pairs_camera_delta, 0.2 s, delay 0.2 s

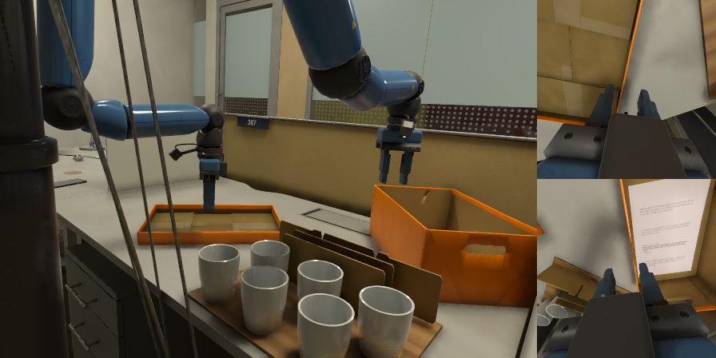R 314 -1 857, -5 98 21, 100 6 -1, 40. L -160 63 915, -5 98 21, 16 22 -96, 40. Base. Camera 387, 5 -98 -21

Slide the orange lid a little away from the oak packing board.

R: position x=-2 y=-1 z=-1 rotation rx=+0.0 ry=+0.0 rz=-0.2 | L: position x=-1 y=+0 z=-1 rotation rx=+0.0 ry=+0.0 rz=+0.1 | base forward=+9 left=-2 turn_left=-0.9
